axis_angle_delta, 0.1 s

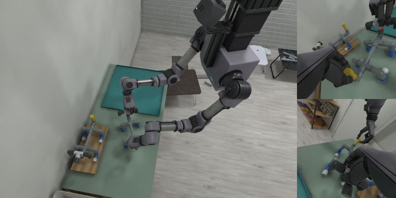R 561 -56 183, 3 0 -100, -4 100 0, 24, tips 15 28 124, 22 68 126, 5 68 126, -12 42 56, -28 39 51. L 581 211 187, -3 -4 -100, -89 45 1, 22, tips 14 -25 125, 22 -62 126, 5 -61 125, -12 -43 56, -28 -40 51. Base. Camera 650 717 1428, -15 -55 -82, -97 23 3

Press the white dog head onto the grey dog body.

right position: 0.0 -0.1 -0.1; rotation: -0.98 0.21 -0.02 0.2; gripper: 2.7; thumb: 0.0 -0.1 0.0; index: 0.0 0.1 0.0; middle: 0.0 0.1 0.0; ring: 0.0 -0.1 0.0; little: 0.0 0.0 0.0
left position: -0.1 0.0 0.0; rotation: 0.27 0.96 -0.09 0.3; gripper: 2.4; thumb: 0.0 0.0 -0.1; index: 0.0 -0.1 0.0; middle: 0.0 -0.1 0.0; ring: 0.0 0.0 0.0; little: 0.0 0.0 0.0
